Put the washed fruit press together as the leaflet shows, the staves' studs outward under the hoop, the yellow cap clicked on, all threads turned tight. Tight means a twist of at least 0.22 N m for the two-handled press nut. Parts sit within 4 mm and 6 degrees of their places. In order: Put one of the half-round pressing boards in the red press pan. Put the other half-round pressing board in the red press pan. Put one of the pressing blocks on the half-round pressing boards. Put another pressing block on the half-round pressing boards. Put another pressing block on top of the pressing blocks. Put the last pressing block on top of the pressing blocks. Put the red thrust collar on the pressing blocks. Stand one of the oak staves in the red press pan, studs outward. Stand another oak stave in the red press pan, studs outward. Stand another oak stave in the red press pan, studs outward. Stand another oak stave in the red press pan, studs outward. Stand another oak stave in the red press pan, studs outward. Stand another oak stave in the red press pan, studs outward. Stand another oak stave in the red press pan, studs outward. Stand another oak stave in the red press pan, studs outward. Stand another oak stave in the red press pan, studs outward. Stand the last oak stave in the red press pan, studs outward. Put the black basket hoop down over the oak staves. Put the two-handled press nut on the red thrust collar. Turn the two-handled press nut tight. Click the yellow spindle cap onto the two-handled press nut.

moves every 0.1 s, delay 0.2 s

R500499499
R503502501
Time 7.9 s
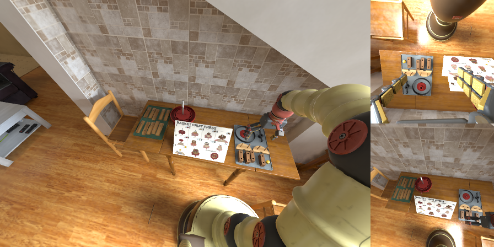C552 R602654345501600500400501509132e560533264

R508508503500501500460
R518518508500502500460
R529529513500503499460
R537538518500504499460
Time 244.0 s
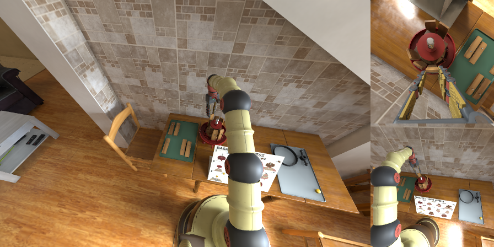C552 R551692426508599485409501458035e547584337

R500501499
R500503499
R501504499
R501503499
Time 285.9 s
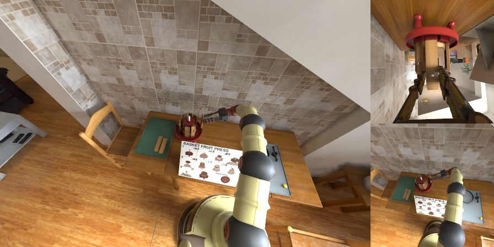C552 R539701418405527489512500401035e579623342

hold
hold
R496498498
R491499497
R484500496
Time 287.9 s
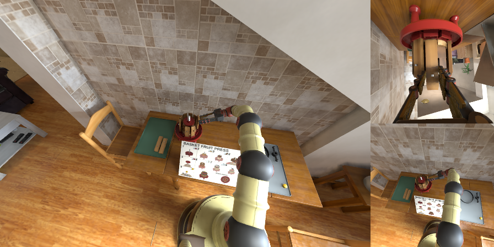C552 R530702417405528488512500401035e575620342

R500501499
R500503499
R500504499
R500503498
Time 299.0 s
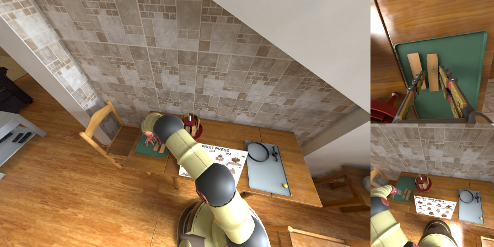C552 R439735382504599513404500529042e486593314

R501513499
R501513499
R501508499
R501505499
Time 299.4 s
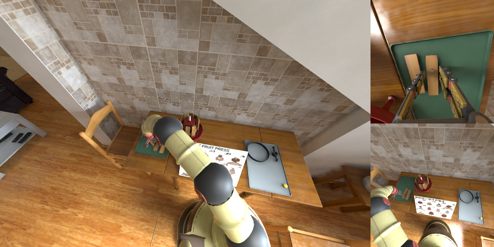C552 R438741382504599513404500528042e485597316

hold
hold
R501497499500499500486
hold
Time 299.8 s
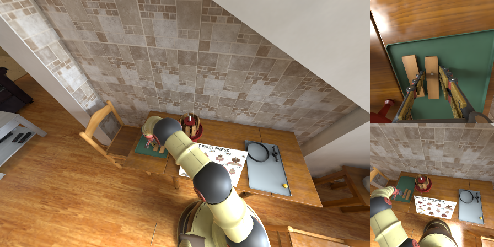C552 R438744382504599513404500528042e484600316

hold
hold
hold
hold
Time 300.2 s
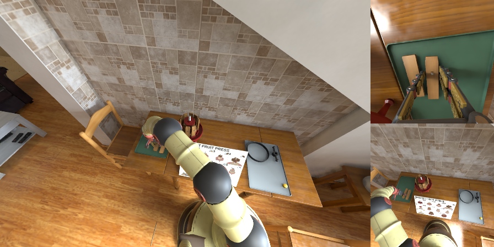C552 R438744382504599513404500527042e484599316

hold
hold
hold
R501498499500500500490
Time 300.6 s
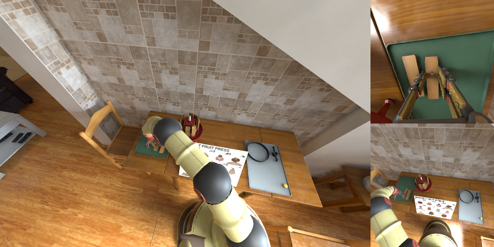C552 R438744382504599513404500527035e484599316

hold
hold
hold
hold
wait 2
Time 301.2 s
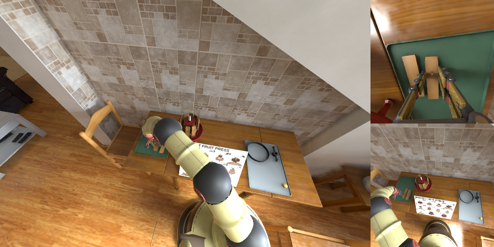C552 R438744382504599513404500527035e484600316

R501493499
R501487499500498499500
R503480499498492494500
R506477499495484489500
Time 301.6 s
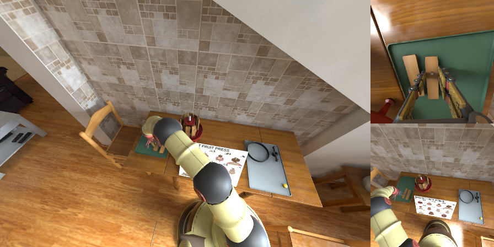C552 R439742382504599513404500527035e484599316

R511476500491476483500
R517477501489470477500
R523474502487467474500
R528471502486467473500
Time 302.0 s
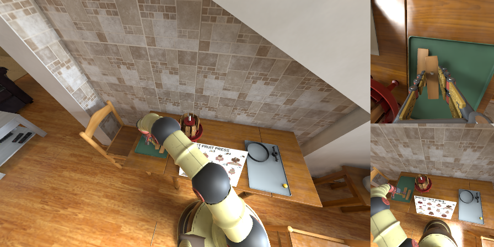C552 R442733383520598507402520498035e483598316

R532467503485468473500
R535465503485468472500
R536464504486468471500
R536465504486469470500
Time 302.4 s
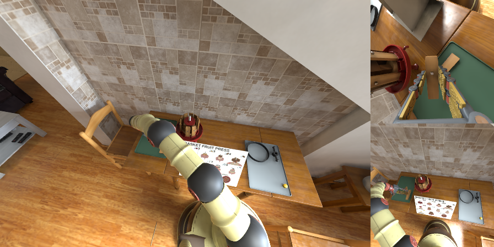C552 R454721384553584506430548447035e478603316

R535467505486469470500
R534470506486469470500
R531474506486469470500
R528478507486469469500
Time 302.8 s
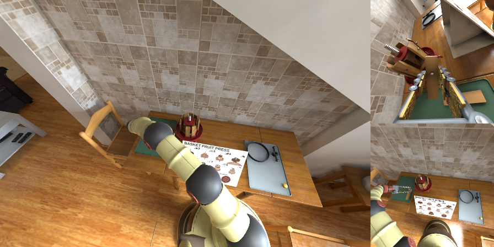C552 R469708387578559522485551415035e476602313

R524484508487470469500
R521490509487472470500
R519495510489476473500
R518499512491480478500
